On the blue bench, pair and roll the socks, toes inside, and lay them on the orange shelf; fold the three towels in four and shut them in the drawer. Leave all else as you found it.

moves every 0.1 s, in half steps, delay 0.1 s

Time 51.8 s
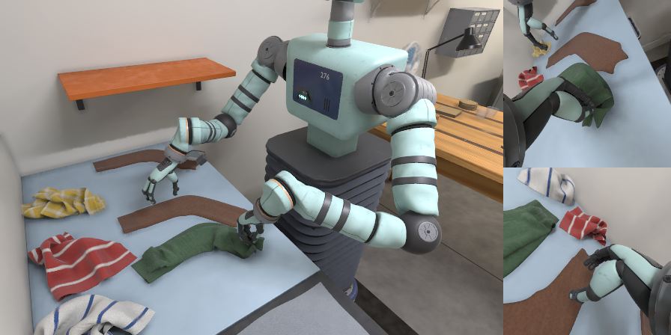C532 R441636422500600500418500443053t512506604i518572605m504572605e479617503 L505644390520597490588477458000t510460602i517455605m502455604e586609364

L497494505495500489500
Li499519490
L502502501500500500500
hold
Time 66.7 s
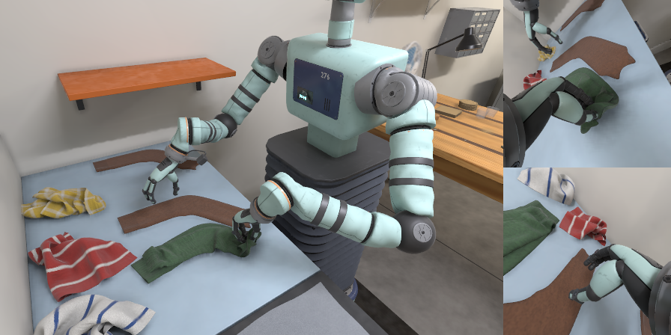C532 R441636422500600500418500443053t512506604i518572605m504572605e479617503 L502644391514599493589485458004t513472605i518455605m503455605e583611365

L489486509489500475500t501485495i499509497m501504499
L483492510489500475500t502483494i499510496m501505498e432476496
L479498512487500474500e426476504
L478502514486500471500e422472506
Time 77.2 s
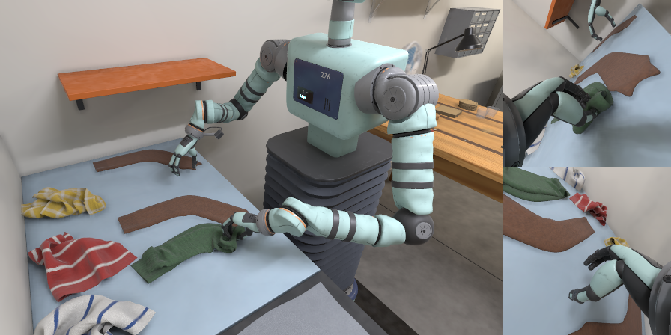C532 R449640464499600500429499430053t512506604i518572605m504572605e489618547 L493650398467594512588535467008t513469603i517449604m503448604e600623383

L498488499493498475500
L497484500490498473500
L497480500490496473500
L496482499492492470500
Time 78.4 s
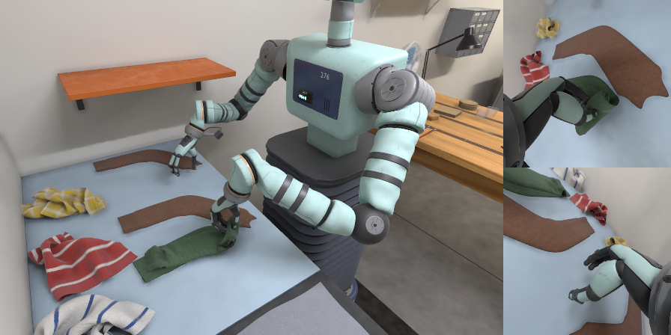C532 R449640464499600500429500430053t512506604i518572605m504572605e489618547 L490641398532595495593468485005t513468603i517451604m503450604e564612373

L483502503497488476500i500506498
L484502501497488476500
L483502503497490476500
L482502502497490476500m500503499
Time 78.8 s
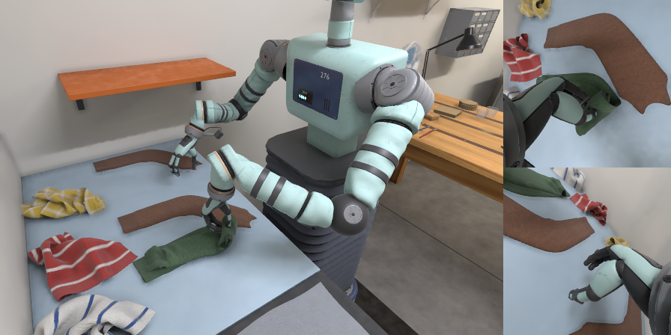C532 R449640464499600500429500430053t512506604i518572605m504572605e489618547 L486641398550587497586450493004t513468603i518451604m503450604e553607375

L482504502497488476500
L482510502499488474500
L482514502500488476500
L482516502500488476500i500506498
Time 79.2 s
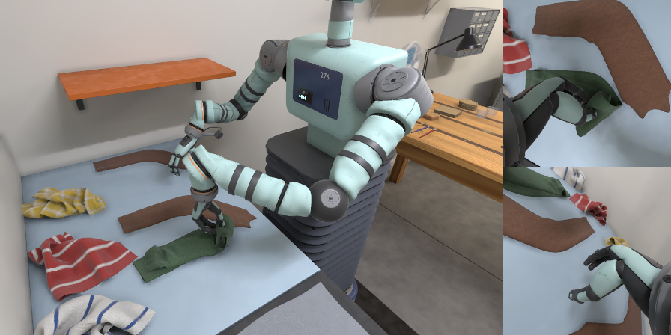C532 R449640464499600500429500430053t512506604i518572605m504572605e489618547 L482643399568573502573432502004t513468603i518451604m503451604e541600379

L482516502501488474500
L481516499501488474500e446458535
L483514500502490477500e449456537
L491510499499494487500i499506498
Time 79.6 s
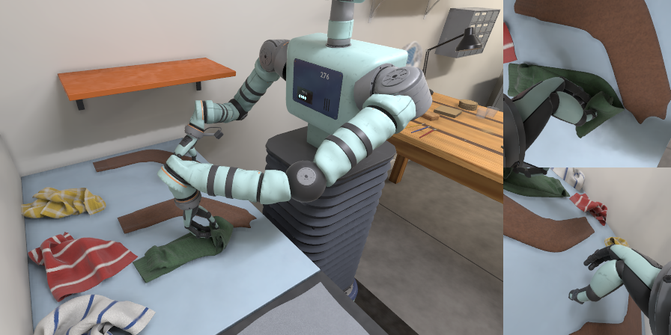C532 R449640464499600500429499430053t512506604i518572605m504572605e489618547 L478645399580560509559420506004t513468603i518451604m503451604e529592387

hold
hold
hold
L502500501500500500500
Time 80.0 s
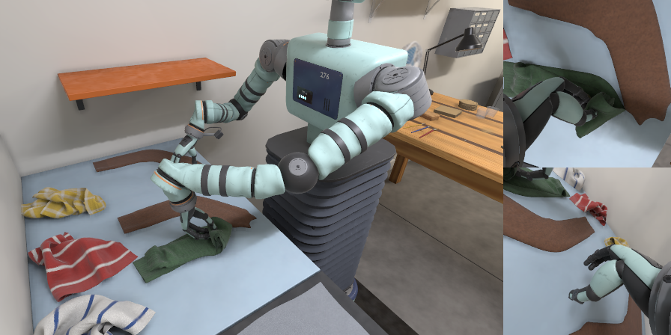C532 R449640464499600500429499430053t512506604i518572605m504572605e489618547 L478645399580559509558419507004t513468603i517451604m503451604e528591388

L500502500
L496506499
L494508498
L496504499
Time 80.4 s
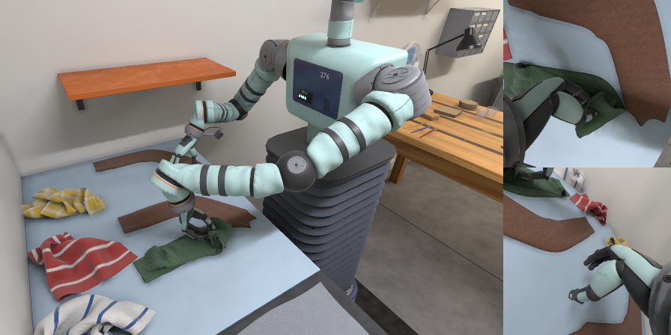C532 R449640464499600500429500430053t512506604i518572605m504572605e489618547 L477646399581559509558419507004t513468603i517451604m503451604e527590390

L497500500
Lt501494499i500504499m500501500
L500498500t500502500i500499500m500498500
Lt500510501i500492501m500492501
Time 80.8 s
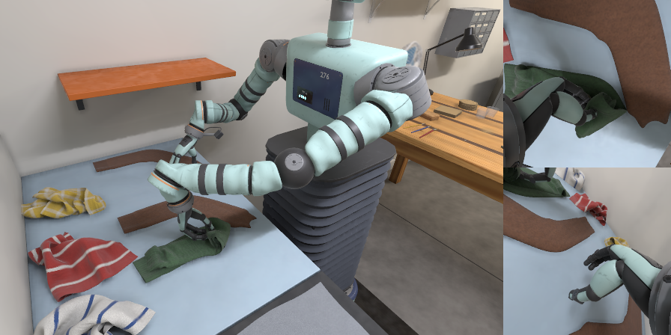C532 R449640464499600500429500430053t512506604i518572605m504572605e489618547 L476646399581559509558419507005t513469603i517451605m503450605e526590390

L498498499t500511501i500491501m500491501
L491496499t500510501i500492501
L484496498t500504501i500497500m500497500
L481496499t500501500
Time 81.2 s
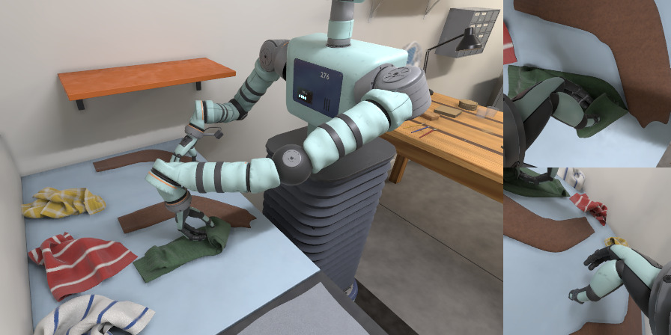C532 R449640464499600500429500430053t512506604i518572605m504572605e489618547 L474645398581558509558419507025t513480605i517442606m503442606e524587393

L481494499m500501500
L482496497
L487496498500500503500
L492490501500500510500
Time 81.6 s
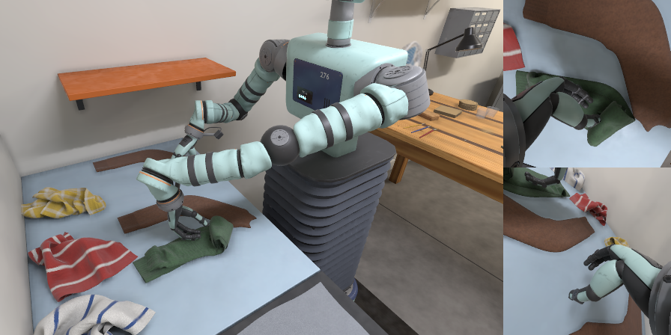C532 R448640464499600500429499430053t512506604i518572605m504572605e489618547 L469643398580560509559420507024t513479604i517442605m503443606e518580401

L498480499496498519500
L503476495495496524500
L505472496498496528500
L506472499496498529500t500502500i500498500m500497500
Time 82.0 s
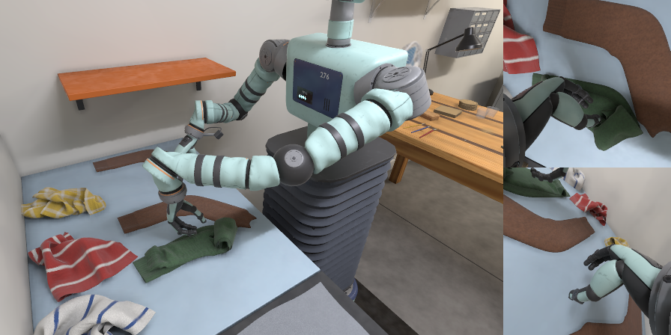C532 R449640464499600500429500430053t512506604i518572605m504572605e489618547 L469638397568572509572431510024t513479604i517442605m503443606e528588385

L512480501496498529500
L518490503496498529500t500503500i500496500m500496500
L522492503496498529500t500503500
L523492502496498529500t500503500i500497500m500497500
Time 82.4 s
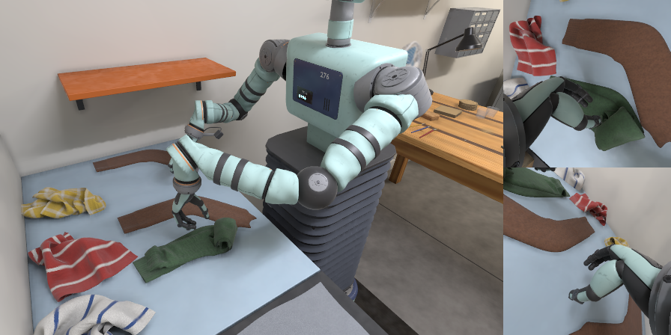C532 R449640464499600500429500430053t512506604i518572605m504572605e489618547 L471635398549587507586450513030t513482604i518439605m503439606e540595376

L522494503498500528500t500504500i500497500m500497500
L522494503498500528500
L522494503495500528500t500504500i500497500m500496500
L522494503495498528500i500497500
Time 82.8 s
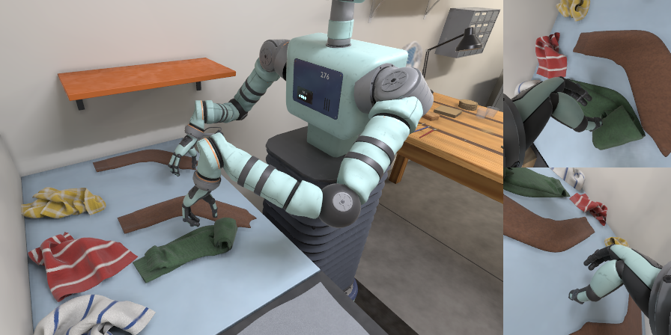C532 R449640464499600500429500430053t512506604i518572605m504572605e489618547 L476633398526597503595474515038t512486604i518435605m503435606e551601370

L522494503496498529500t500504500i500496500m500496499
L522494503496500529500
L522494503496500529500t500504500i500496500m501496500
L520496502497498525500
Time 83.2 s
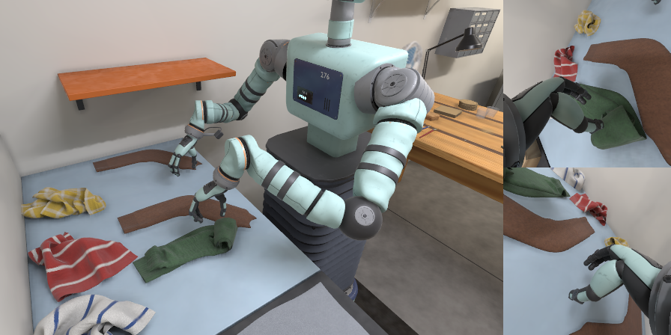C532 R449640464499600500429500430053t512506604i518572605m504572605e489618547 L479632399506600501598494516045t512489604i518432605m503431605e563607368

L512498501498500513500
Lm500499500
hold
hold
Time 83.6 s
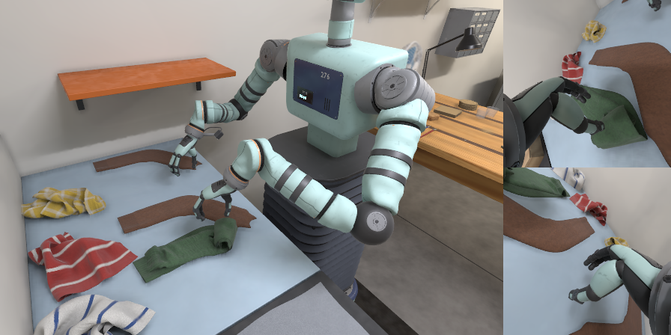C532 R449640464499600500429500430053t512506604i518572605m504572605e489618547 L480631399500600500599500516049t512491604i518430605m504429605e566608368

L514512500500506510500m500501500
L527522500499514522500t500499500m500501500
L533526499497516525500t501495500i500503500m500502500
L531526498498516523500t500498500i500502500m500502500
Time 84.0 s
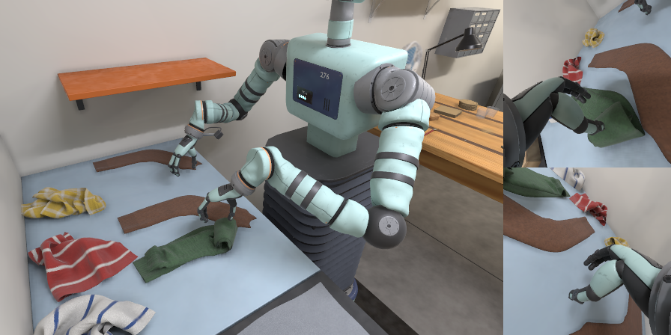C532 R449640464499600500429499430053t512506604i518572605m504572605e489618547 L484635399487599500599513508047t512490604i518430605m504430605e577611367

L530526499500518524500t500496500i500503500
L530526499500518524500t500499500m500502500
L530526499500516524500t500497500i500502500
L527524500501514523500t500501500i500501500
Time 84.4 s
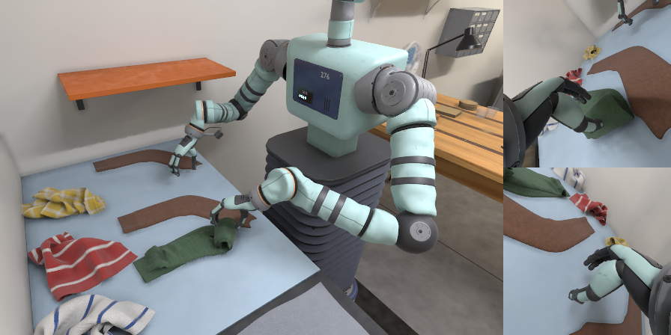C532 R449640464499600500429500430053t512506604i518572605m504572605e489618547 L490640398469595502595531495042t513487604i518433605m504432605e593612366

L517524500500510514500
L507526500
L502524501
L500524500
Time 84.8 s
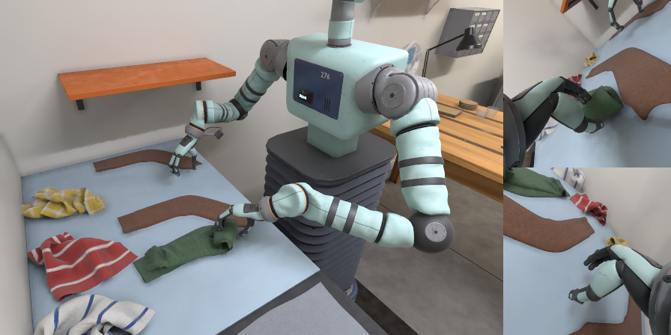C532 R449640464499600500429500430053t512506604i518572605m504572605e489618547 L492645398464593503593537491042t512488604i518433605m504433605e598612367

L500524500
L502522501t500497500i500502500m500503500
L499514502t500496500m500502500
L497510500t501492499i500506499m500503499
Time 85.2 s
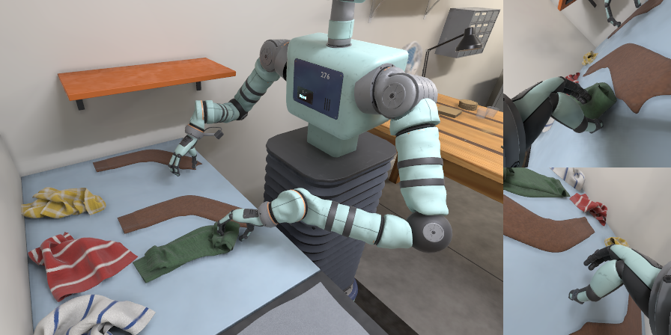C532 R449640464499600500429499430053t512506604i518572605m504572605e489618547 L492649398464593503593537491038t512486604i518435605m504434605e598613368

L496508499500500503500t501488499i500508499m500505499
L496508499t501492499
L497504500500500503500t501491498i500507499m500505499
L497502500500500503500t501492498i500507499m500505499
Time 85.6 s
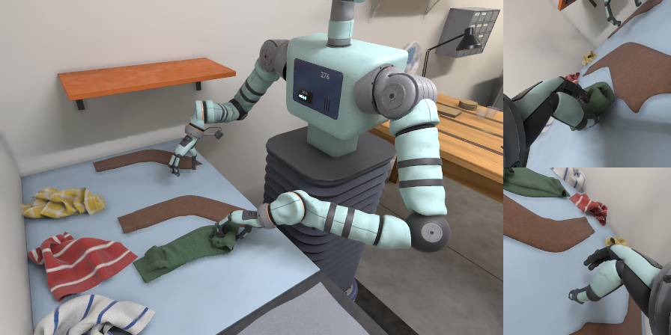C532 R449640464499600500429500430053t512506604i518572605m504572605e489618547 L491650398462592504592538491022t513475603i518442604m504439604e598614369

L497504500i500507499m500505500
L497504500500500503500t500495499m500504500
Lt500495499i500505499m500504500
L499502502500500503500i500505499m500504499
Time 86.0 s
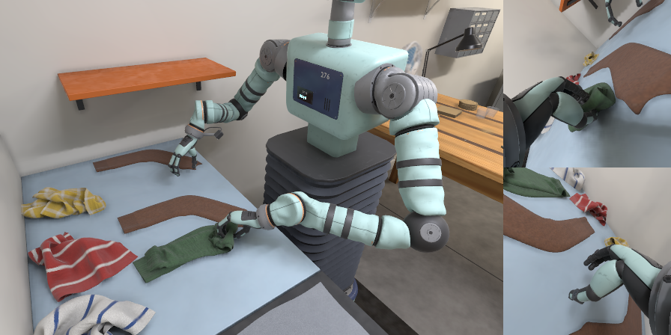C532 R449640464499600500429500430053t512506604i518572605m504572605e489618547 L490650398460592504591540491012t514470602i518447604m504443604e598614369

L496504502t500495499
L497504500499500502500i500505499m500503500
L499504502500500503500t500495499m500503500
L497504500500500503500i500505499
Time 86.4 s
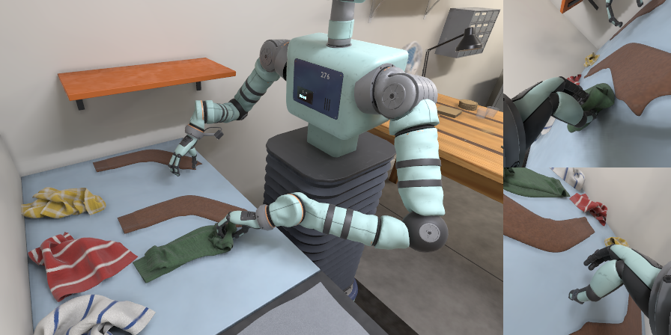C532 R449640464499600500429499430053t512506604i518572605m504572605e489618547 L489650399459591504591541491009t514469602i518448604m504446604e598615370

L497504500t500495499i500505499m500503499
L497504500499500502500t500494499i499506499
Lm500504499
Li499506498
